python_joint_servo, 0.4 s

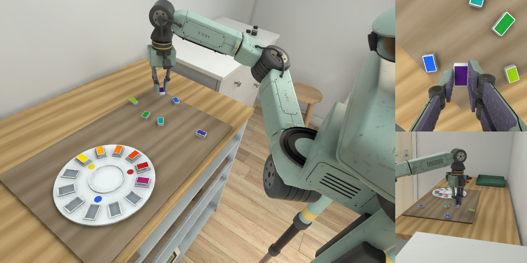R joints 60 108 -77 87 -73 103 -112, 742 -126 85, 0 0 -100, 61 79 0, 19. Torso joints 549. Base. Camera 274 431 543, 34 -66 -67, -82 -55 12
arm.servo_j([1.046, 1.884, -1.339, 1.516, -1.266, 1.805, -1.946])
arm.gripper.move(0.019)
torso.move(0.549)
base.move(0.000, 0.000, 0.000)

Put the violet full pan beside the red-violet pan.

arm.servo_j([1.058, 1.975, -1.323, 1.743, -1.123, 1.722, -1.147])
arm.gripper.move(0.013)
